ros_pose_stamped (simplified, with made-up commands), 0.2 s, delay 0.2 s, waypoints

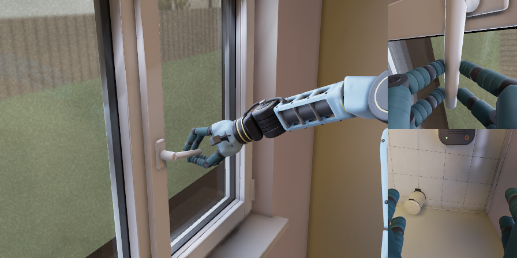R 284 -51 1595, 0 0 -100, 0 100 0, 112, tips 19 -66 131, 19 66 131, -19 66 131, -19 -66 131. L 371 711 1453, 2 88 -48, 21 47 86, 10, tips 18 13 129, 19 -13 131, -19 -14 131, -19 12 131. Camera -479 308 1804, 86 41 -30, 42 -91 -3
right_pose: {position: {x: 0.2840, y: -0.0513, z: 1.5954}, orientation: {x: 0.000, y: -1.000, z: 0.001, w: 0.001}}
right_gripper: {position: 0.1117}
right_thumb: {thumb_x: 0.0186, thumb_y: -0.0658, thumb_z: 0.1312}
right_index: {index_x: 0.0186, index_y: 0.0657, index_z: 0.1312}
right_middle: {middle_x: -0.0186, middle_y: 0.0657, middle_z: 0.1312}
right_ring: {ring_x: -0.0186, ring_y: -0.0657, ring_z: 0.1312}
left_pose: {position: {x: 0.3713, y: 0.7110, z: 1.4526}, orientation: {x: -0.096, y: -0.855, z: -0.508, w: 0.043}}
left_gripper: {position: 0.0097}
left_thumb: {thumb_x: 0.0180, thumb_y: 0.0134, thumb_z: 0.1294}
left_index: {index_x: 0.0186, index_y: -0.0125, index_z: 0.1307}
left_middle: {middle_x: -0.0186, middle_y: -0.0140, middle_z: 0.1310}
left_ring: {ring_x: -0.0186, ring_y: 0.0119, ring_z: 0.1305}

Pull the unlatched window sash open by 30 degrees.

right_pose: {position: {x: 0.2846, y: -0.0520, z: 1.5957}, orientation: {x: 0.000, y: -1.000, z: 0.000, w: 0.000}}
left_pose: {position: {x: 0.3716, y: 0.7095, z: 1.4746}, orientation: {x: -0.047, y: -0.860, z: -0.506, w: -0.038}}
left_gripper: {position: 0.0000}
left_thumb: {thumb_x: 0.0183, thumb_y: -0.0151, thumb_z: 0.1126}
left_index: {index_x: 0.0186, index_y: 0.0295, index_z: 0.0961}
left_middle: {middle_x: -0.0186, middle_y: 0.0296, middle_z: 0.0960}
left_ring: {ring_x: -0.0186, ring_y: -0.0296, ring_z: 0.0966}
